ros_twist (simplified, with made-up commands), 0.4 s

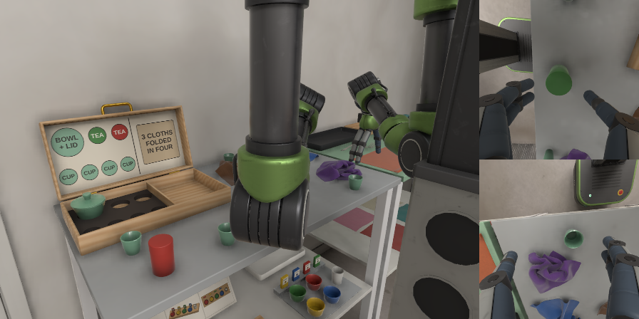R 299 -432 973, 0 0 -100, 0 100 0, 126, tips 0 -75 146, 12 74 147, -12 74 147. L 324 -39 963, 0 0 -100, 100 -1 0, 76, tips 0 47 145, 12 -46 146, -12 -46 147. Base. Camera -204 505 1290, 75 -58 -32, -62 -79 -1

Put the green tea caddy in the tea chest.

right_twist: {linear: {x: 0.000, y: 0.000, z: 0.000}, angular: {x: 0.00, y: 0.00, z: 0.00}}
right_gripper: {position: 0.126}
right_thumb: {thumb_x: 0.000, thumb_y: 0.000, thumb_z: 0.000}
right_index: {index_x: 0.000, index_y: 0.000, index_z: 0.000}
right_middle: {middle_x: 0.000, middle_y: 0.000, middle_z: 0.000}
left_twist: {linear: {x: 0.003, y: 0.000, z: -0.083}, angular: {x: 0.00, y: 0.00, z: 0.00}}
left_gripper: {position: 0.076}
left_thumb: {thumb_x: 0.000, thumb_y: 0.000, thumb_z: 0.000}
left_index: {index_x: 0.000, index_y: 0.000, index_z: 0.000}
left_middle: {middle_x: 0.000, middle_y: 0.000, middle_z: 0.000}
cmd_vel: {linear: {x: 0.000, y: 0.000}, angular: {z: 0.000}}
